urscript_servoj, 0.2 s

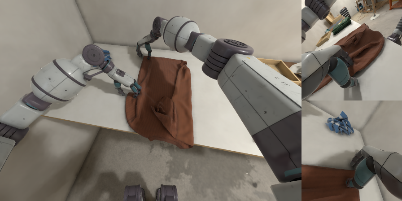R joints 112 10 -83 41 101 -53 -37, 995 52 22, 2 2 -100, 51 86 3, 53, tips 21 21 153, 30 95 155, 6 95 155. L joints 75 47 -44 112 93 -81 -48, 607 126 22, -1 -4 -100, 15 99 -4, 52, tips 22 -22 154, 30 -94 155, 5 -94 155. Torso joints 355. Base. Head 0 55. Camera 230 0 493, 58 0 -82, 0 -100 0
servoj([1.9601, 0.1720, -1.4406, 0.7157, 1.7600, -0.9294, -0.6416]) # right
rq_move(142) # right
set_thumb([0.021, 0.021, 0.153]) # right
set_index([0.030, 0.095, 0.155]) # right
set_middle([0.006, 0.095, 0.155]) # right
servoj([1.3160, 0.8159, -0.7647, 1.9536, 1.6293, -1.4160, -0.8333]) # left
rq_move(144) # left
set_thumb([0.022, -0.022, 0.154]) # left
set_index([0.030, -0.094, 0.155]) # left
set_middle([0.005, -0.094, 0.155]) # left
set_torso([0.355])
set_base([0.000, 0.000, 0.0000])
set_head([0.0007, 0.9594])

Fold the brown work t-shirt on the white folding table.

servoj([1.9541, 0.1744, -1.4368, 0.7157, 1.7623, -0.9242, -0.6469]) # right
rq_move(157) # right
set_thumb([0.022, 0.026, 0.153]) # right
set_index([0.030, 0.090, 0.155]) # right
set_middle([0.006, 0.090, 0.155]) # right
servoj([1.3166, 0.8119, -0.7726, 1.9517, 1.6176, -1.4186, -0.8325]) # left
rq_move(159) # left
set_thumb([0.022, -0.027, 0.154]) # left
set_index([0.030, -0.090, 0.155]) # left
set_middle([0.005, -0.089, 0.155]) # left
set_base([0.000, 0.000, -0.0002])
